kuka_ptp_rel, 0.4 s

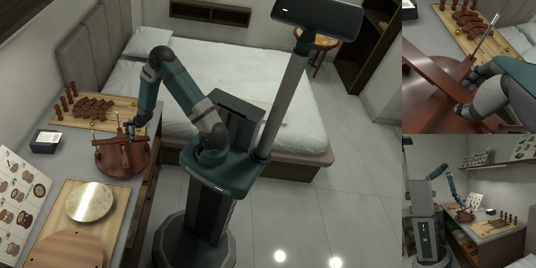R joints 98 49 120 -17 31, 25 -482 936, 32 2 -95, -53 -83 -20, 34, tips 15 22 124, 25 71 126, 7 70 125. Torso joints 811. Base. Camera 759 291 2048, -63 -31 -71, -53 84 11

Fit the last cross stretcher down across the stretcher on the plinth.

PTP_REL {A1 -0.15, A2 1.10, A3 1.37, A4 -4.65, A5 3.47}
GRIP(31.7)
SET_thumb({thumb_x 0.0, thumb_y 1.0, thumb_z 0.2})
